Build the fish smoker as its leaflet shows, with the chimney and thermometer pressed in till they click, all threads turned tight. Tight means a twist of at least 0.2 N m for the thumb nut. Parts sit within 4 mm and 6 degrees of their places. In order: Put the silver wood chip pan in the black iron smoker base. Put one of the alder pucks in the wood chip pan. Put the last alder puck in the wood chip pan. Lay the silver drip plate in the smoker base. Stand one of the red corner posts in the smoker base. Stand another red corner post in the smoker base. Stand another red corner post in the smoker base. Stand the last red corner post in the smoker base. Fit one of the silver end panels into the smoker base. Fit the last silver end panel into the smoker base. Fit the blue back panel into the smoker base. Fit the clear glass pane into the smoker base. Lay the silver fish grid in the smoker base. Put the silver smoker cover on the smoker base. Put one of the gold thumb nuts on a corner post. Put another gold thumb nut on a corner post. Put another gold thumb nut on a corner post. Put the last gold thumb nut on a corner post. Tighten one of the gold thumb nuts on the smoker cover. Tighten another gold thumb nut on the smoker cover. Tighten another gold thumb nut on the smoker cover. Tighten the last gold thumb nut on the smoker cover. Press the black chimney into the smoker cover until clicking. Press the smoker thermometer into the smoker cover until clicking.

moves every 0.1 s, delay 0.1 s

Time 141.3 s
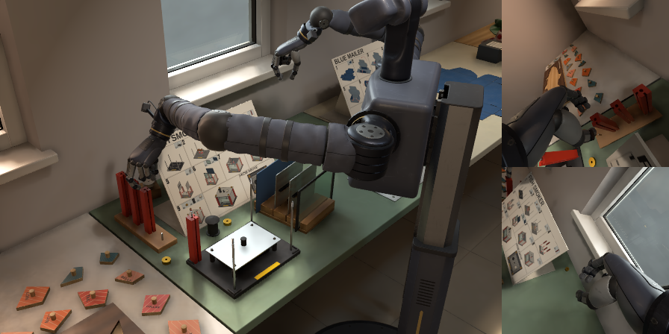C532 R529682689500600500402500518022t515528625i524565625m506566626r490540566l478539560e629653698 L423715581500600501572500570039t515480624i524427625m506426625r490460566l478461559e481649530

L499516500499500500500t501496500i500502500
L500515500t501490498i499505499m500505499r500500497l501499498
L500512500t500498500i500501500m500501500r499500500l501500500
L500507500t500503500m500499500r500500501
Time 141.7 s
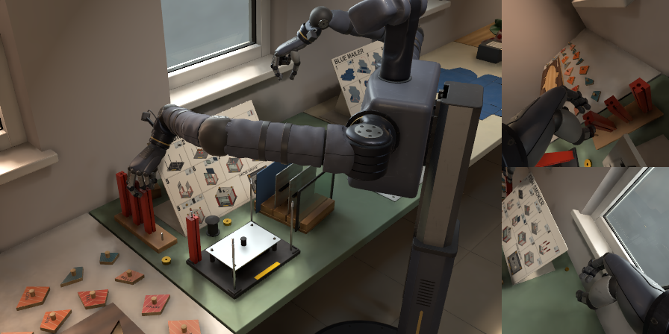C532 R528682689500600500402500518022t515528625i524565625m506566626r490540566l478539560e629653698 L422723581500600500572500570029t515474624i524430625m506430625r490460565l479461559e481653531

Lt499506501m500498501l500500501
hold
hold
hold
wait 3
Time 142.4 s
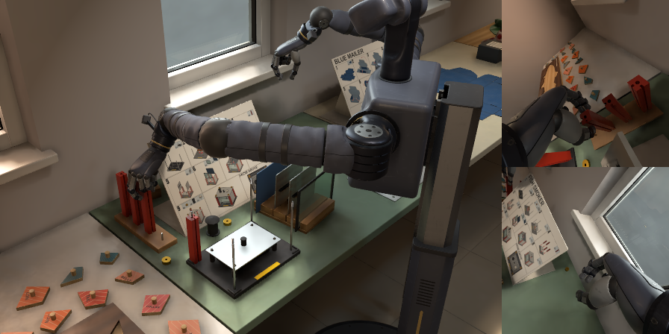C532 R528682689500600500402500518022t515528625i524565625m506566626r490540566l478539560e629653698 L422724581500600500572500570032t515477624i524430625m506429625r490460566l479461559e481655532

L500499499t500495500i500504500m500505500
hold
Lt500495500i500504500m500506500
Lt500496500i500504500m500506500
Lt500496500i500504500m500506500
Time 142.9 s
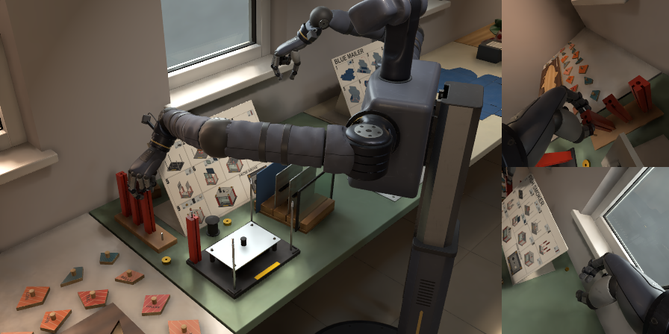C532 R528682689500600500402500518022t515528625i524565625m506566626r490540566l478539560e629653698 L422724581500600500572500570023t515472624i524434625m506435626r490460566l479461559e481654532

Lt500501500i500504500m500500499
Lt500498499i499500500m500502499
Lt501491498i499502499m500505498r500500499l500500499
Lt501484496i499505499m499508498r500500497l500500497
Lt501481495i499508498m499510497l501500497
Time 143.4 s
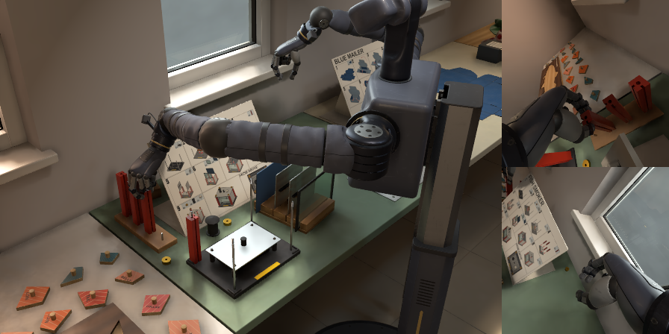C532 R528682689500600500402500518022t515528625i524565625m506566626r490540566l478539560e629653698 L422724581500600500572500570021t515472624i523436625m507437626r490460566l479461559e481654532

L500500500m499510496r500500497
Lr500500497l501499498
Lr500500497l501500498
Lr500500497l500500498
Lr500500497l500500498
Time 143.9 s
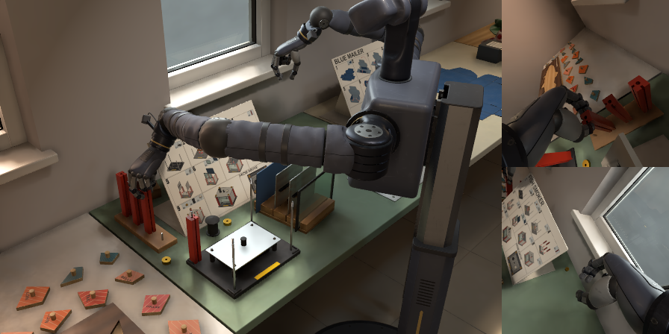C532 R528682689500600500402500518022t515528625i524565625m506566626r490540566l478539560e629653698 L422724581500600500572500570019t515471624i523437625m506437626r490460561l479460555e481654532

L500495500
L500485500r500499497l500499498e501488497
L500474500
L500468500
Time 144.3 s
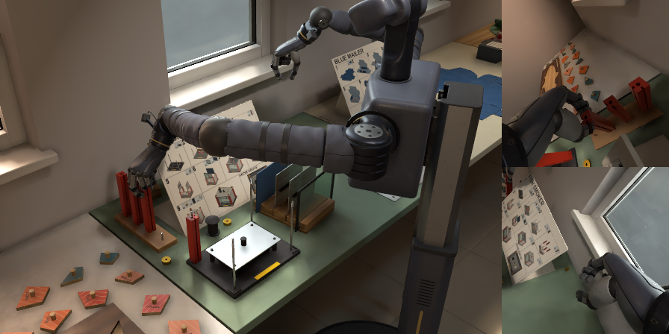C532 R528682689500600500402500518022t515528625i524565625m506566626r490540566l478539560e629653698 L422722581500600500572500570019t515471624i523437625m506437626r491460558l479460553e481652531

L503468499500502500500r499499499l500499499
L509472497500505500500
L516476496501511500500
L525479495500517499500r500498499l500499499e500478467
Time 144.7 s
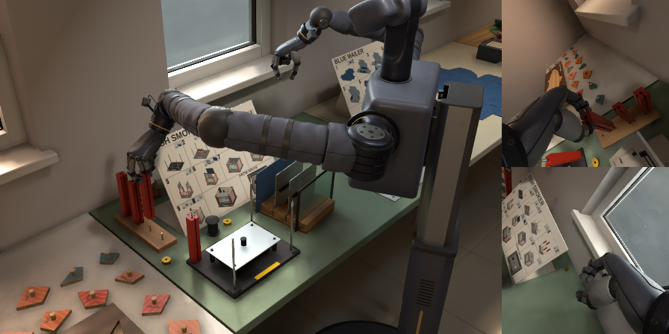C532 R528682689500600500402500518022t515528625i524565625m506566626r490540566l478539560e629653698 L424709581499600500574501567019t515471624i523437625m506437626r490459557l478459551e481645527

L534481493500523499500e501479461
L542483493500527500500e503482458
L547484496500529500500e506483458
L550484500500530499500e507485465
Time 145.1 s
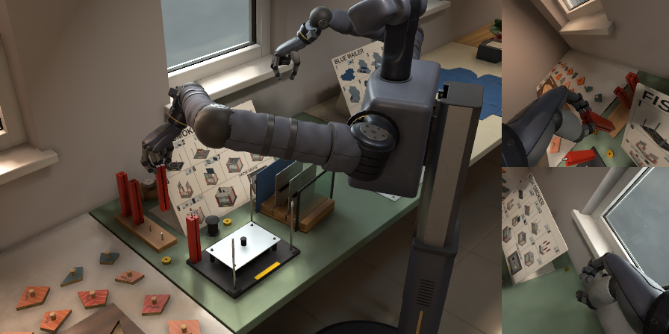C532 R528682689500600500402500518022t515528625i524565625m506566626r490540566l478539560e629653698 L438701578499600500592501540019t515471624i523437625m506437626r490457556l478458551e481637511

L552482504500531499500e508487471
L554478509500530499500e508487478
L555474512500530499500e508486484
L555470512500530499500e508485487
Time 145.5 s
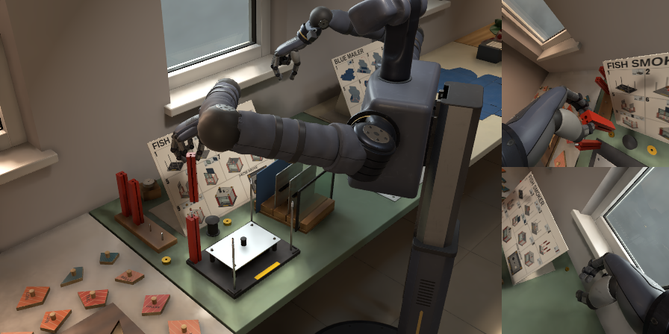C532 R528682689500600500402500518022t515528625i524565625m506566626r490540566l478539560e629653698 L460693580499600500600501495019t515471624i523437625m506437626r490457556l478458551e484630498

L553469510500529500500e509484489
L550470508500528499500
L545475507500525499500
L537481506500522499500t500483494
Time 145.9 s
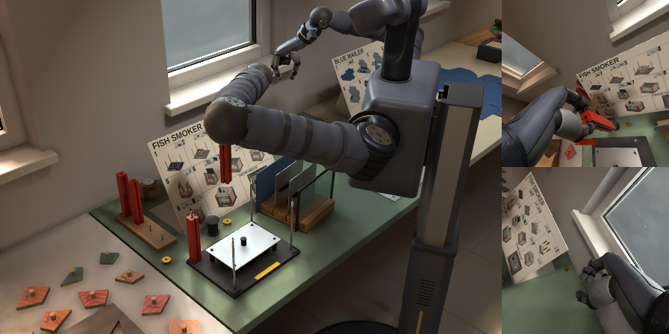C532 R528682689500600500402500518022t515528625i524565625m506566626r490540566l478539560e629653698 L483680584499600500588501453019t515471624i523437625m506437626r490457556l478458551e488624493

L529490505500517499500
L522499504500513499500
L515507503500509499500
L508511501500505499500
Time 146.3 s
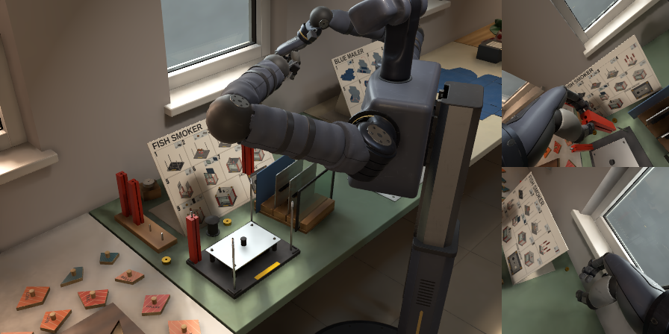C532 R528682689500600500402500518022t515528625i524565625m506566626r490540566l478539560e629653698 L497676586499600500573501431019t515471624i523437625m506437626r490457556l478458551e489623492

L503510500
hold
hold
hold
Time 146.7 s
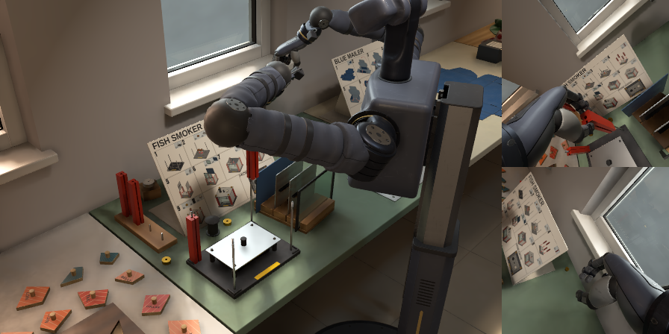C532 R528682689500600500402500518022t515528625i524565625m506566626r490540566l478539560e629653698 L499680586500600500570500428019t515471624i523437625m506437626r490457556l478458551e488625492

hold
hold
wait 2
L500500501
L499502502
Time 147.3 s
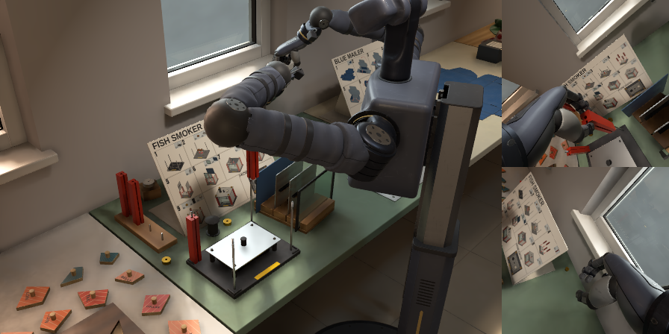C532 R528682689500600500402500518022t515528625i524565625m506566626r490540566l478539560e629653698 L499680586500600500570500428019t515471624i523437625m506437626r490457556l478458551e488625492

L498503503
L498502503e500498502
L498502503
L499502502
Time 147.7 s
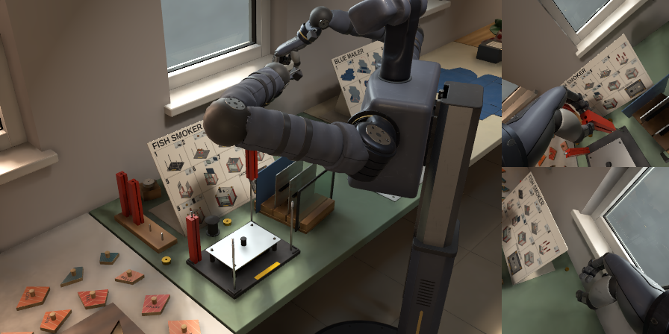C532 R528682689500600500402500518022t515528625i524565625m506566626r490540566l478539560e629653698 L498681588500600500570500428019t515471624i523437625m506437626r490457556l478458551e488625493

L499503501
L500504501
L500504500
L500504500
